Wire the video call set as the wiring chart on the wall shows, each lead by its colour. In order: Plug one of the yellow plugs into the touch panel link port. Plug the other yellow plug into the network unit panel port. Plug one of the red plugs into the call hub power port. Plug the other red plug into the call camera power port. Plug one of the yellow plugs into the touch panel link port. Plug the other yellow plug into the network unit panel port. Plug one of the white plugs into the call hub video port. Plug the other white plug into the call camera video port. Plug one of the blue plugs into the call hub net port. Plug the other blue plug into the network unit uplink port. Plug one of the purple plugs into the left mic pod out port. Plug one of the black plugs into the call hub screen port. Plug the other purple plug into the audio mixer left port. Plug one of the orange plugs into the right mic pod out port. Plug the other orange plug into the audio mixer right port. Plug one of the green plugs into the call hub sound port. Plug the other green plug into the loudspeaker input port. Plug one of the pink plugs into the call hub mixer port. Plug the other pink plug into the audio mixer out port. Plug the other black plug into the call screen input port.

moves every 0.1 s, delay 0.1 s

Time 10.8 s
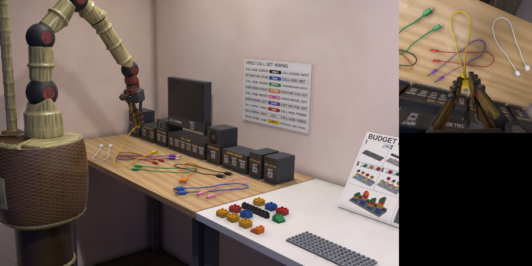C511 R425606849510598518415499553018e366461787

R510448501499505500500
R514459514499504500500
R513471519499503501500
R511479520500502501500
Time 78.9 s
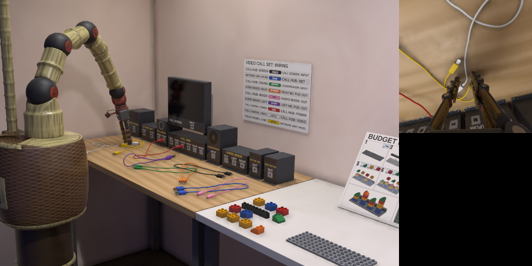C511 R402643913518598508460500592030e366498841

R488452493500500500505
R481452491
R477454490500500500506
R479462491
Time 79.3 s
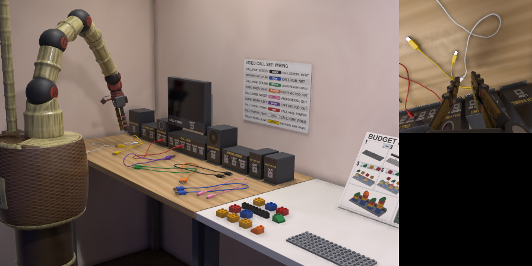C511 R396623910518598509460499592030e361485832

R485472493
R492484495
R497493497
Re502499510
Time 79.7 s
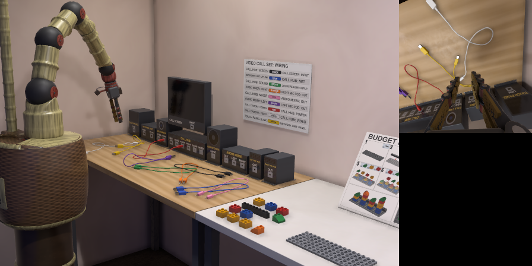C511 R390613908518598508460500592034e356477825

hold
hold
hold
hold
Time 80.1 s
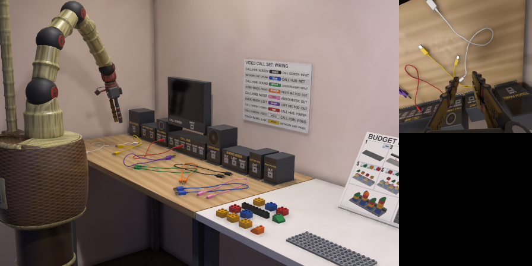C511 R390613908518598508460500592036e357476825

hold
R500499495500491500500
R501500491500481500500
R501500486500474500500
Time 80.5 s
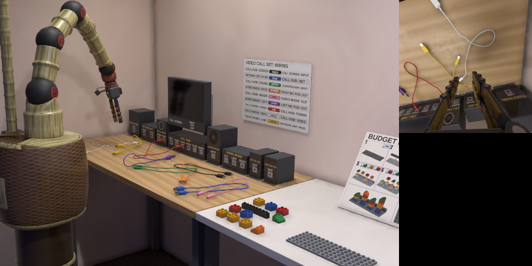C511 R390613907517598509452500588036e357476825

R502500484500469500500
R502500484500466500500
R502501484500466500500
R502501484500466500500
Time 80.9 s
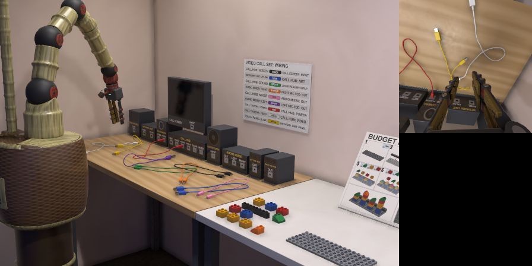C511 R391614901510598516417500556036e359472819

R502502484500465500500
R502501484500465499500
R502501484499465499500
R502501485499465500500
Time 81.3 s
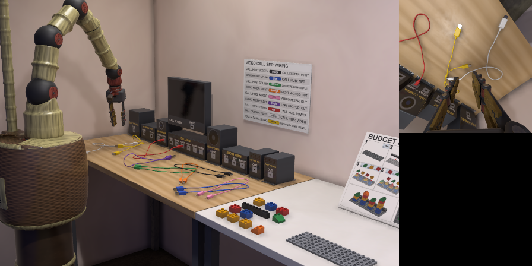C511 R392615894501598519400500507036e362471815

R502501485500466500500
R502501485500466500500
R502501485500465500500
R502501485500465500500
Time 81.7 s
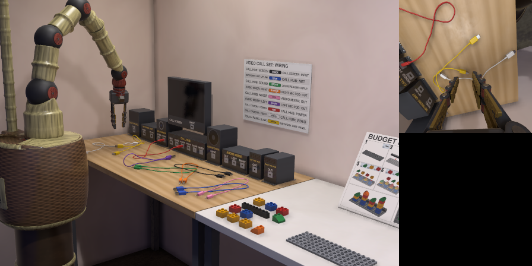C511 R393616888491598517410499456036e366471813

R502501485500466499500
R502501485500466499500
R501502485500465500500
R501502485500465500500
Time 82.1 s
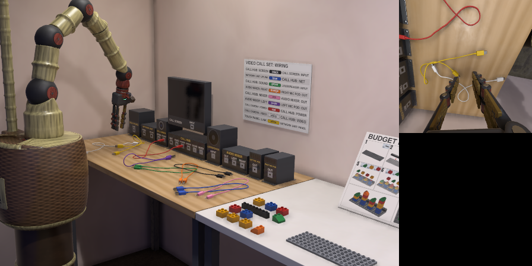C511 R394618882484598511444500417036e369473812

R501503486500466499500
R501505486500466499500
R500509486499466500500
R501513486499466500500
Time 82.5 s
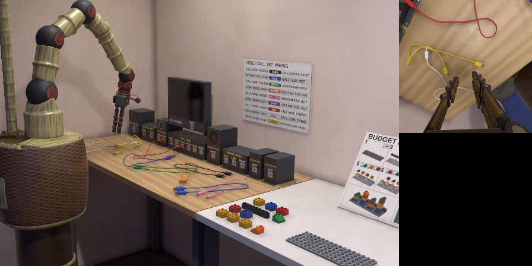C511 R394620877481598501494500400036e371475814

R501517486500466500500
R500519486500466500500
R499519485500466499500
R500517487501469499500
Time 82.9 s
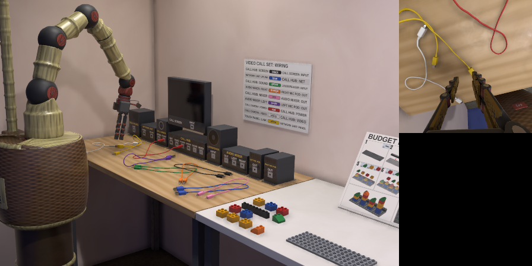C511 R395629871482598491544500410036e373480818

R500514488500473500500
R499511490500479500500
R500507493500486500500
R500503496500493499500
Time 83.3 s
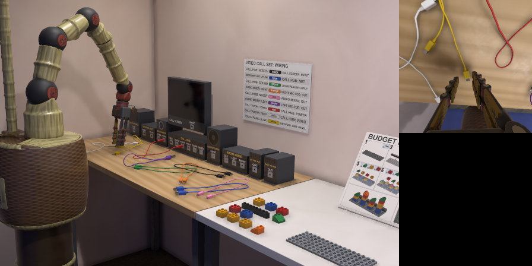C511 R395635867486598485574500433036e373483821

R500501498
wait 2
R500498499
hold
R500500499500500500496
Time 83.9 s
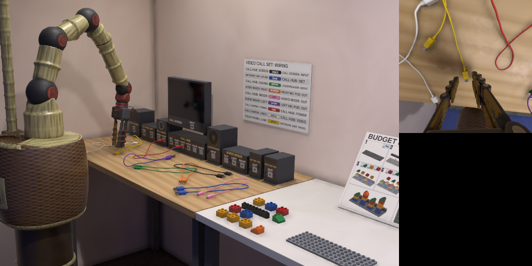C511 R395636866488598485576500435036e373484822

R501511501
R502522502501500501500
R501524501
R500517500
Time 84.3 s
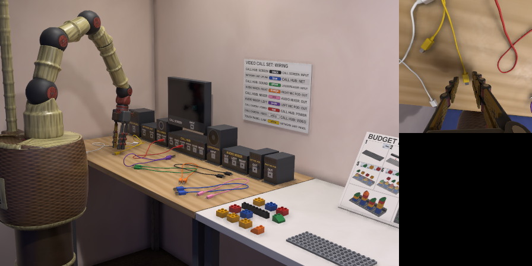C511 R395641867487598485576500436036e375488824

R500507498501500499466
R499501498
hold
hold
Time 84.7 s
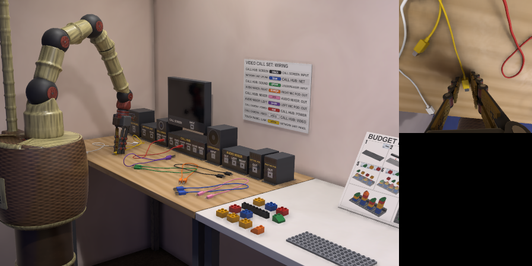C511 R395646867488598486576500435023e376490826

R500500499
hold
hold
R500497499
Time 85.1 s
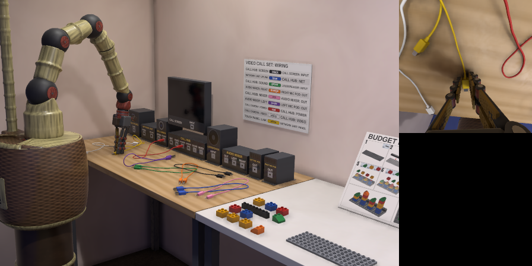C511 R395646867488598485576500435018e376491826

R500484499
R499467501500502500500
R497452507500508500500
R495446514500514501500
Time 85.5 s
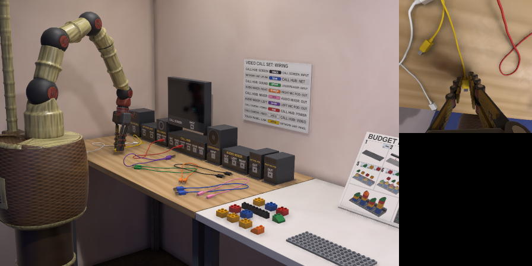C511 R395640868488598486576500435018e374486823

R494440523500520501500
R492437528499525501500
R492435529499528501500
R492434528500529501500
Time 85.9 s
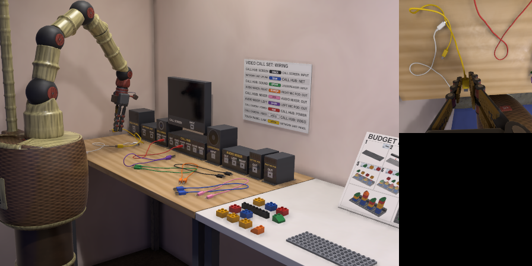C511 R392615877484598490554500416018e368475816

R492433526500531501500
R492433524500533501500
R493435520500534501500
R495436517500534501500
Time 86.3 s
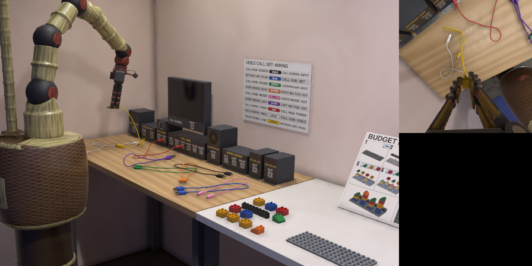C511 R388583890481598499504500400018e360464806

R495439514500535501500
R495440513500535501500
R495441512500534501500
R495441512500534501500
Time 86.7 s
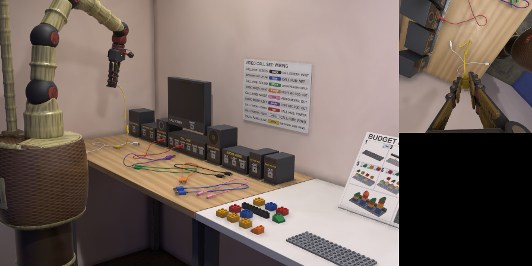C511 R386561896482598508459500409018e357459800

R496441512500533500500
R496440510500531500500
R496440507500524501500
R498441504500516501500
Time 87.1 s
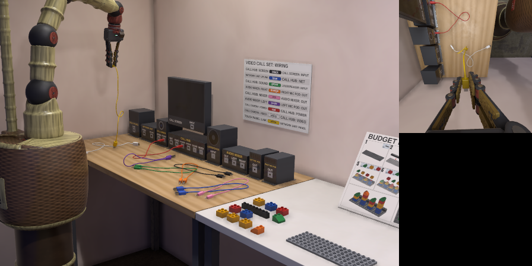C511 R384535902489598515420500440018e352455795

R499445502500508500500
R500449500500503500500
R500451498
R500454498
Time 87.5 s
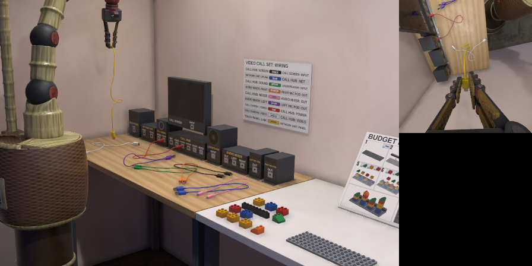C511 R384511903491598517412500453018e352453794

R500463498
R499473497
R499480494500501500500
R499483490501503500500
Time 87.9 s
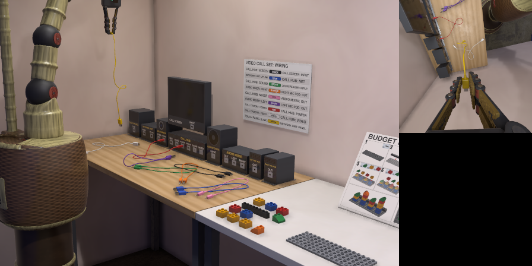C511 R384495903491598517412500453018e353454797

R498486482501507500500
R497488474500510500500
R497492470500510500500
R497496471499510500500
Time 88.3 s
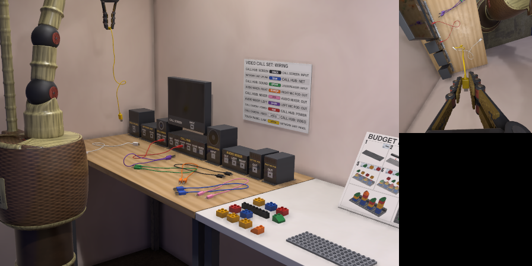C511 R383489897493598518407500462018e350451790

R498499477499509500500
R499499483499507500500
R499499485500506501500
R499498484500506500500
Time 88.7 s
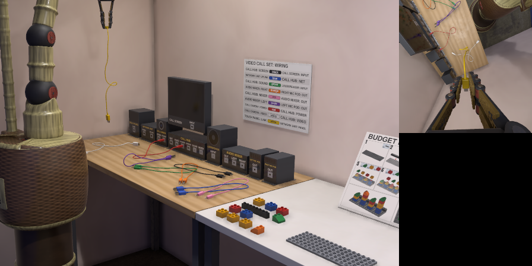C511 R382489887495598519403500475018e347449781

R498497477500508500500
R496499471500510500500
R496509468500511500500
R497520471499510500500
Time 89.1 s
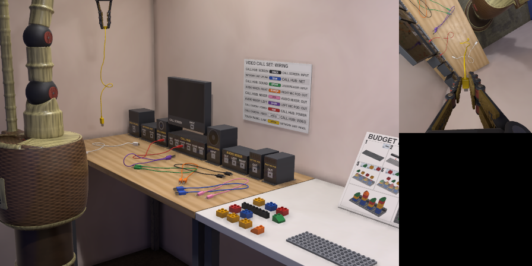C511 R382489878497598519401500487018e343447771

R499528479499508500500
R500529487499505500500
R500518494
R500505497500501500500
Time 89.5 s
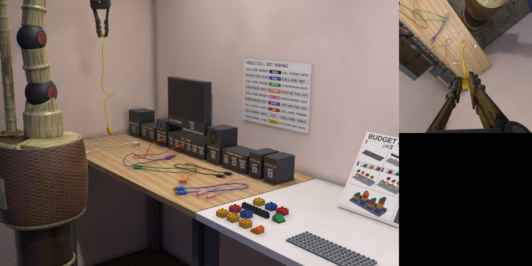C511 R381501869500598519400500499018e339447762

hold
hold
hold
hold
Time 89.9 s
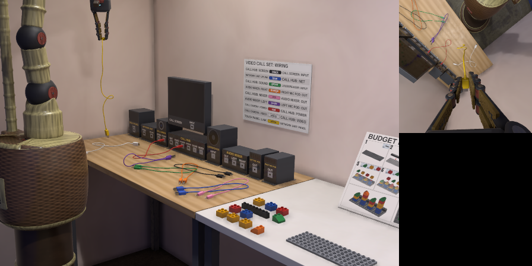C511 R381503869500598519400500500018e338447761

R500498497
hold
hold
hold
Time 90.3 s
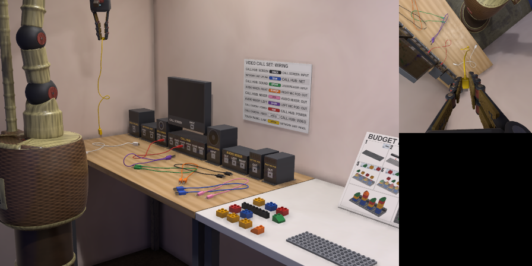C511 R381503868500598519400500500018e338447761

hold
R500509509500501500500
R500522520500502500500
R500534530500502500500
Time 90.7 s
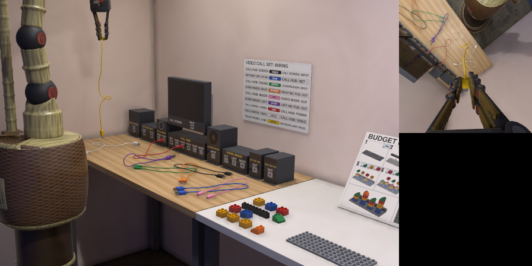C511 R381504870500598519400500500018e339447762

R500540535501503500500
R500543537501504500500
R499544538501504500500
R499545538502504500500
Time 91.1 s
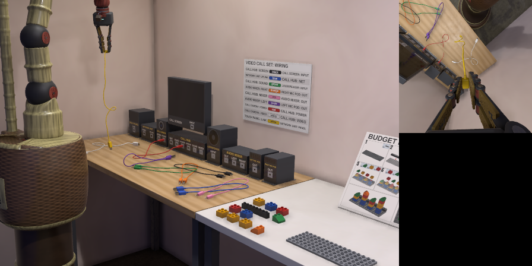C511 R381521885501598518400500505018e343449775

R499547538502505500500
R500548538501506500500
R500549538501508500500
R500551537502510500500
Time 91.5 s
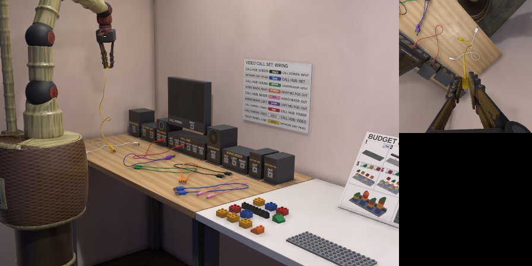C511 R380543903502598518401500513018e348454792

R499553535502511500500
R499555533502513500500
R499555533502515500500
R499557533501516500500
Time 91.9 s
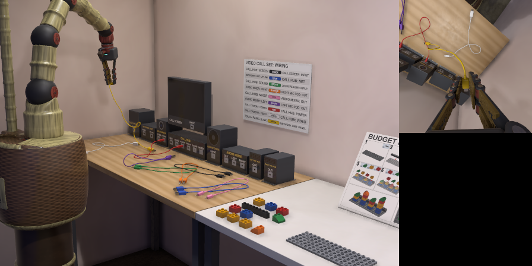C511 R380566919505598517404500529018e351463811

R499558532501517500500
R499559532502518500500
R499559531502518499500
R499558531502517499500
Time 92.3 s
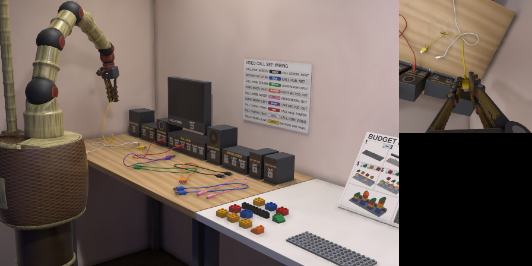C511 R380593935509598515415500552018e353478831

R500558532502517500500
R501557531501516500500
R503555529501514500500
R510548524502510500500
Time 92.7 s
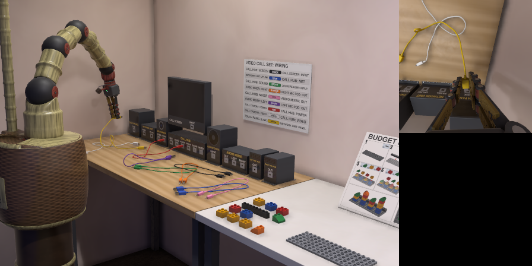C511 R379619949513598512431501572018e354500849

R516539518
R518525512
R516512510
R514502509
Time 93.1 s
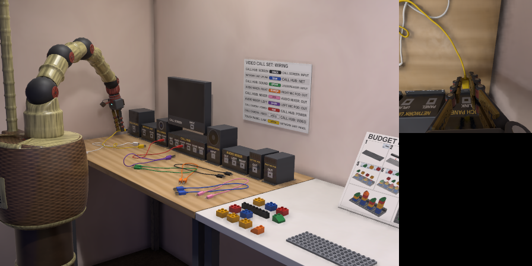C511 R385637958514598511437500578018e358518859

R511499507
R507499504
hold
R501497499
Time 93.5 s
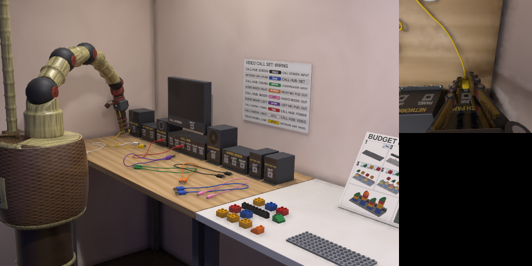C511 R390639962514598512437500578018e360523861

hold
hold
hold
hold
hold
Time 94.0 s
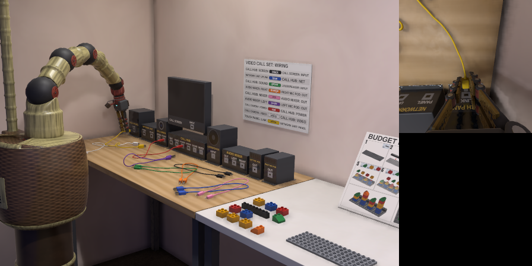C511 R390639962514598512437500578018e360523861

hold
R505498502500502500500
R510498507
R511499507500501500500
R509499505
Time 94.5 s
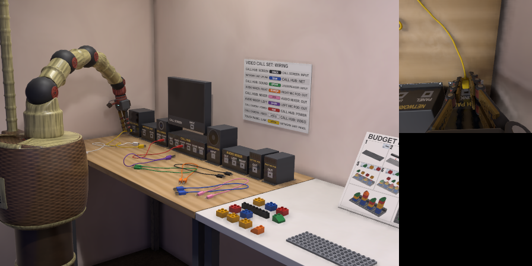C511 R393639965514598511439500579018e361527862

hold
R503498500
hold
hold
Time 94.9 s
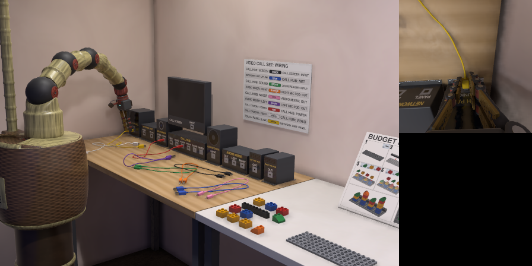C511 R394639966515598511439500579018e362529863

hold
R503498500
R505498502
R507498504
R509498504
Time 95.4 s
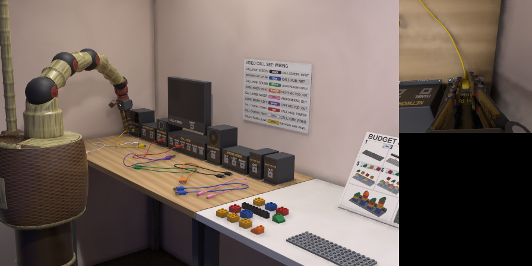C511 R394639966514598511439500579018e363530863

R508498504
R504498501
R501498499
R498498496
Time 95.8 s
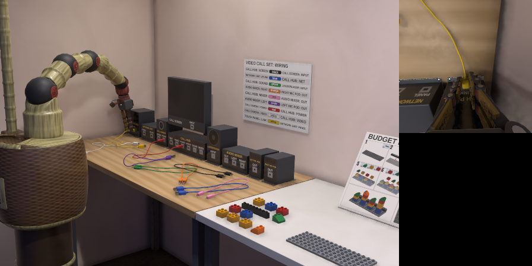C511 R395639967514598511439500579018e363533864

R498498496
R498498496
hold
hold
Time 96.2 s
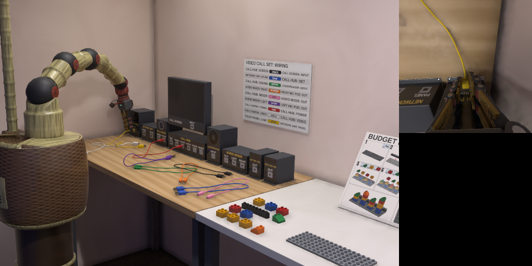C511 R395639967515598512439500579018e363530863

R499498497
R500498498500501500514
hold
hold
hold
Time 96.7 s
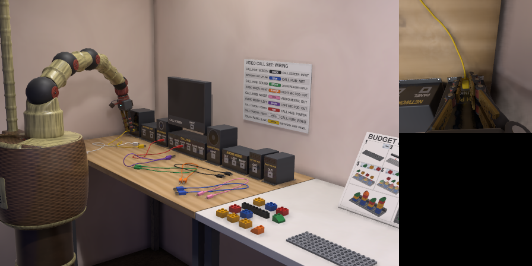C511 R395639967515598512439500579019e363530863

hold
R500497498
R500495497
R497484495
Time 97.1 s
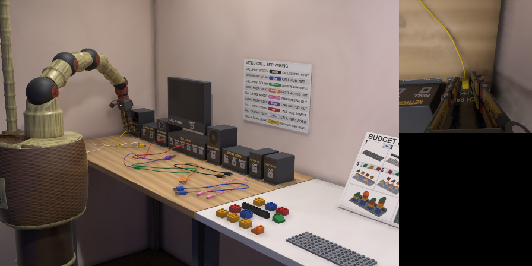C511 R395639967515598512439500580032e363530863

R494471492
R494459486500501501500
R498455478499502501500
R505460466498504502500
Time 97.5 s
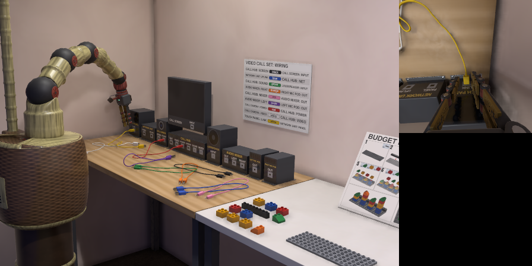C511 R393628964515598512440499580032e361519859

R511470455497506503500
R515484446497507503500
R515494442497508504497
R515499440497509504500
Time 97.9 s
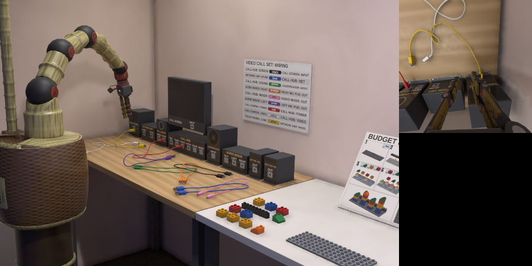C511 R398616946513599509446499584032e363501848

R516499441497508504500
R515500441497508504500
R515503441497508504500
R515513444497508503500
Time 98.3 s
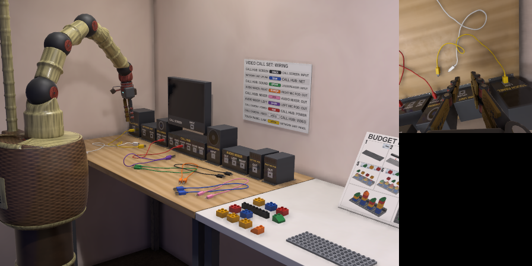C511 R405616921508600505457499590029e368488835

R514524449498507503500
R510533460498505503500
R507534471498504502500
R505528480499503501500
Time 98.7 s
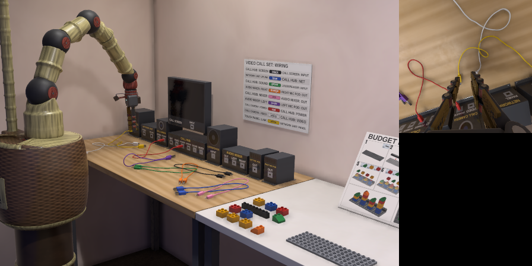C511 R411626900503600502466499594029e373486828

R503518487
R501508493500501500500
R500503496
R500500498
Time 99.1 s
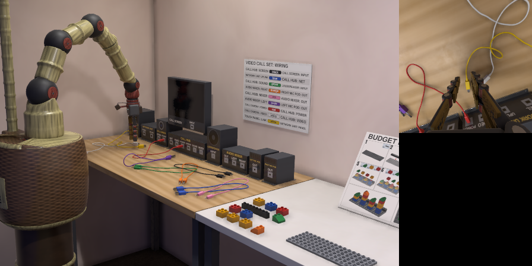C511 R412635894502600501469500595029e376490829

hold
hold
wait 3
R500498500
hold
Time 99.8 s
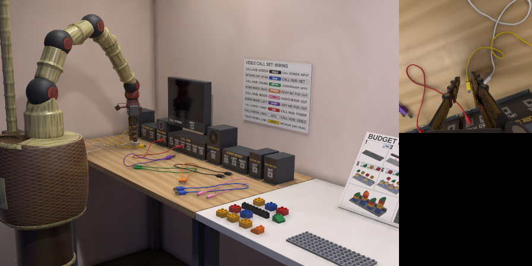C511 R412636894502600501469500595029e376490829

hold
hold
R498510500500495500489
R496522501500491500488
R497525500500493500500
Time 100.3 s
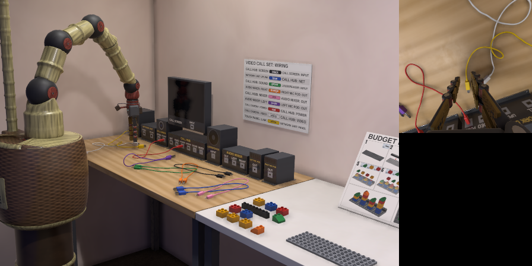C511 R412637895502600501466500594029e377492830

R499518500500496500500
R500509499501498500477
R500501498501500500500
hold
